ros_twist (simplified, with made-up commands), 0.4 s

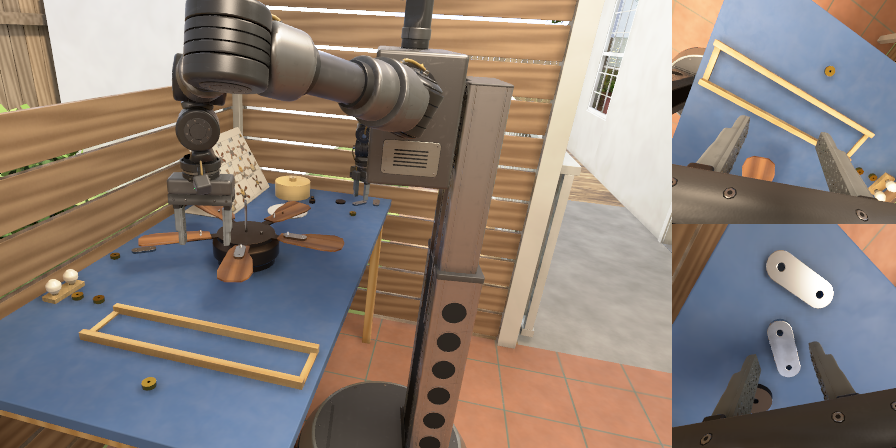R 154 -746 798, 0 1 -100, -68 73 1, 52. L 425 350 1066, 0 0 -100, 99 15 0, 70. Base. Camera 129 1105 1436, 6 -92 -39, -99 -9 6

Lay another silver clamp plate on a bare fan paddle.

right_twist: {linear: {x: -0.001, y: 0.000, z: -0.001}, angular: {x: 0.00, y: 0.00, z: 0.00}}
right_gripper: {position: 0.052}
left_twist: {linear: {x: 0.000, y: 0.000, z: 0.000}, angular: {x: 0.00, y: 0.00, z: 0.00}}
left_gripper: {position: 0.070}
cmd_vel: {linear: {x: 0.000, y: 0.000}, angular: {z: 0.000}}
